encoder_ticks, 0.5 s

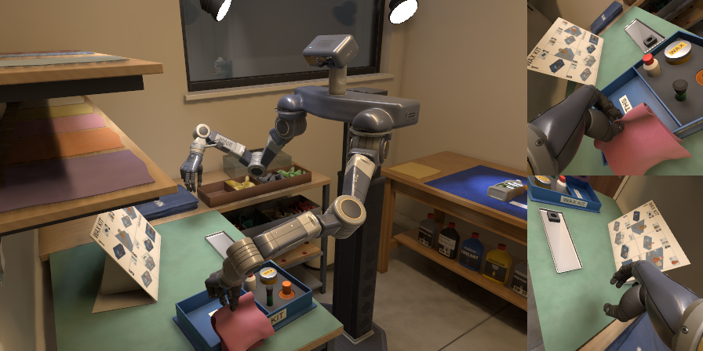R joints 75 46 -43 90 67 -99 -49, 436 -411 982, 0 0 -100, 78 62 0, 40, tips 15 19 125, 24 74 126, 6 75 126, -10 40 66, -22 39 60. L joints 28 70 -58 28 90 -86 -91, 618 244 906, 0 1 -100, -9 100 1, 0, tips 15 -31 124, 22 -47 125, 5 -46 125, -10 -43 56, -22 -42 51. Torso joints 617. Base. Camera 955 988 1576, -49 -80 -35, -85 53 -3
2902,2572,1561,3071,2814,917,1496,40,15,19,125,24,74,126,6,75,126,-10,40,66,-22,39,60,2361,2844,1383,2370,3073,1072,1009,0,15,-31,124,22,-47,125,5,-46,125,-10,-43,56,-22,-42,51,617,0,0,2048

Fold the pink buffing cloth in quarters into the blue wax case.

2902,2572,1562,3071,2814,917,1496,40,15,19,125,24,74,126,6,75,126,-10,40,65,-21,39,60,2332,2820,1386,2387,3061,1106,1036,0,17,-47,119,21,-41,123,5,-41,122,-10,-43,56,-21,-42,51,617,0,0,2048
